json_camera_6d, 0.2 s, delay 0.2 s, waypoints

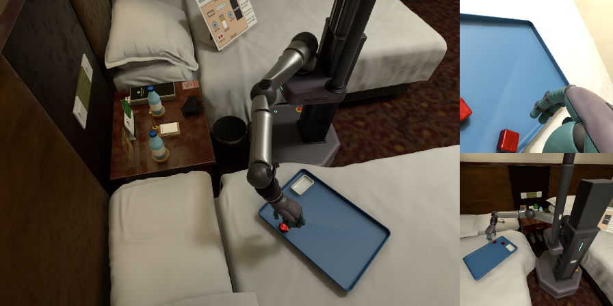R 198 234 991, -2 70 72, 93 27 -24, 50, tips 15 14 125, 23 79 125, 6 79 125, -10 40 66, -22 39 59. Base. Camera 1546, -1 -59 -80
{"arm": {"position": [0.198, 0.234, 0.991], "rotation": [0.362, -0.665, 0.653, 0.932, 0.271, -0.241], "gripper": 0.050, "thumb": [0.015, 0.014, 0.125], "index": [0.023, 0.079, 0.125], "middle": [0.006, 0.079, 0.125], "ring": [-0.010, 0.040, 0.066], "little": [-0.022, 0.039, 0.059]}, "base": [0.000, 0.000, 0.000]}

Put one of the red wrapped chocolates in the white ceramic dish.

{"arm": {"position": [0.200, 0.264, 1.032], "rotation": [0.363, -0.666, 0.652, 0.932, 0.271, -0.242], "gripper": 0.043, "thumb": [0.015, 0.020, 0.125], "index": [0.023, 0.075, 0.125], "middle": [0.006, 0.076, 0.125], "ring": [-0.010, 0.041, 0.065], "little": [-0.021, 0.039, 0.059]}, "base": [0.000, 0.000, 0.000]}
